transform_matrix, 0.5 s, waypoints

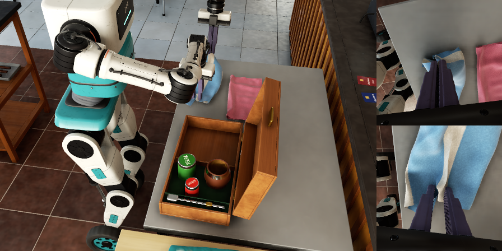R 370 94 15, 1 10 -99, 98 -22 -2, 17. L 415 286 107, -2 -20 -98, 99 -10 0, 2. Base. Camera 451 -1074 973, -7 72 -69, 99 10 0
right matrix: 0.222 0.975 0.006 0.370 0.970 -0.221 0.105 0.094 0.103 -0.017 -0.994 0.015; gripper: 0.017
left matrix: 0.100 0.995 -0.023 0.415 0.974 -0.103 -0.199 0.286 -0.201 -0.002 -0.980 0.107; gripper: 0.002
base: 0.000 0.000 0.000

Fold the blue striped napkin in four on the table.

right matrix: 0.221 0.975 0.003 0.365 0.970 -0.220 0.102 0.094 0.101 -0.019 -0.995 0.010; gripper: 0.002
left matrix: 0.100 0.995 -0.023 0.415 0.974 -0.103 -0.200 0.286 -0.201 -0.003 -0.980 0.107; gripper: 0.004
